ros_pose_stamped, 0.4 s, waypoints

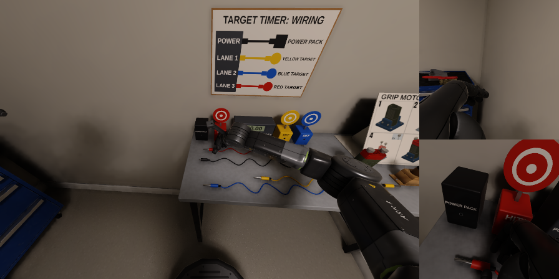R 589 -21 16, 3 42 -91, 98 -19 -6, 15, tips 17 26 106, 17 68 107, 6 44 74, -10 40 66, -21 39 60. L 362 482 376, 78 16 -60, -9 -93 -36, 96, tips 15 12 123, 21 -106 124, 4 -106 125, -13 -107 122, -28 -104 102. Base. Head 0 38. Camera 114 2 502, 74 0 -67, 0 -100 0
right_pose: {position: {x: 0.5890, y: -0.0208, z: 0.0157}, orientation: {x: -0.758, y: -0.616, z: -0.149, w: 0.158}}
right_gripper: {position: 0.0151}
right_thumb: {thumb_x: 0.0166, thumb_y: 0.0258, thumb_z: 0.1062}
right_index: {index_x: 0.0171, index_y: 0.0682, index_z: 0.1074}
right_middle: {middle_x: 0.0061, middle_y: 0.0437, middle_z: 0.0744}
right_ring: {ring_x: -0.0098, ring_y: 0.0401, ring_z: 0.0664}
right_little: {little_x: -0.0212, little_y: 0.0391, little_z: 0.0595}
left_pose: {position: {x: 0.3622, y: 0.4820, z: 0.3760}, orientation: {x: -0.887, y: 0.120, z: -0.421, w: 0.148}}
left_gripper: {position: 0.0960}
left_thumb: {thumb_x: 0.0150, thumb_y: 0.0120, thumb_z: 0.1231}
left_index: {index_x: 0.0211, index_y: -0.1056, index_z: 0.1242}
left_middle: {middle_x: 0.0040, middle_y: -0.1062, middle_z: 0.1253}
left_ring: {ring_x: -0.0126, ring_y: -0.1069, ring_z: 0.1215}
left_little: {little_x: -0.0282, little_y: -0.1044, little_z: 0.1022}
base: {forward: 0.0000, left: 0.0000, turn_left: 0.000}
head: {pan: 0.000, tilt: 0.664}

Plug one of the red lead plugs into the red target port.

right_pose: {position: {x: 0.5918, y: -0.0075, z: -0.0126}, orientation: {x: -0.768, y: -0.602, z: -0.152, w: 0.155}}
right_gripper: {position: 0.0157}
right_thumb: {thumb_x: 0.0167, thumb_y: 0.0258, thumb_z: 0.1062}
right_index: {index_x: 0.0170, index_y: 0.0682, index_z: 0.1073}
right_middle: {middle_x: 0.0061, middle_y: 0.0438, middle_z: 0.0744}
right_ring: {ring_x: -0.0099, ring_y: 0.0409, ring_z: 0.0661}
right_little: {little_x: -0.0206, little_y: 0.0386, little_z: 0.0595}
left_pose: {position: {x: 0.3615, y: 0.4812, z: 0.3765}, orientation: {x: -0.887, y: 0.120, z: -0.421, w: 0.148}}
base: {forward: 0.0000, left: 0.0001, turn_left: 0.000}
head: {pan: 0.001, tilt: 0.663}
